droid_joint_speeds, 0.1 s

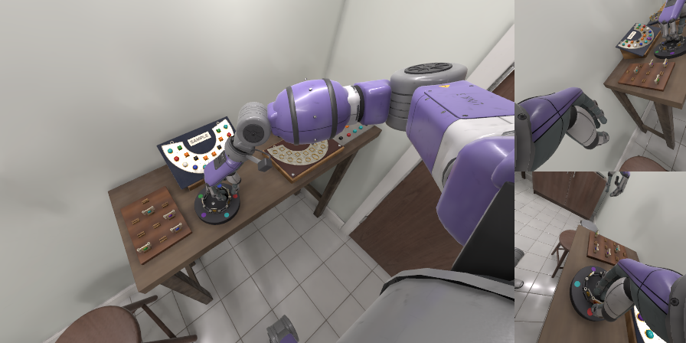R joints 95 56 -91 112 80 -49 -17, 435 -137 45, -4 -12 -99, 33 93 -13, 15, tips 15 31 124, 24 62 126, 6 62 125, -10 41 64. L joints 74 92 -64 124 74 -40 12, 420 316 127, 0 0 -100, -90 44 0, 15, tips 15 -32 124, 23 -62 125, 6 -62 125, -10 -40 66. Torso joints 432. Base. Head -34 52. Camera 149 -42 507, 51 -34 -79, -56 -83 0

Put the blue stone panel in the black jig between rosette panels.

[0.17, -0.04, 0.12, 0.28, -0.25, -0.22, 0.80, 0.84, 0.000, 0.000, 0.000, 0.000, 0.000, 0.000, 0.000, 0.000, 0.000, 0.000, 0.000, 0.000, 0.00, 0.00, 0.00, -0.01, 0.01, 0.00, -0.01, 0.84, 0.000, 0.000, 0.000, 0.000, 0.000, 0.000, 0.000, 0.000, 0.000, 0.000, 0.000, 0.000, 0.000, 0.000, 0.000, 0.00, 0.00, 0.00]
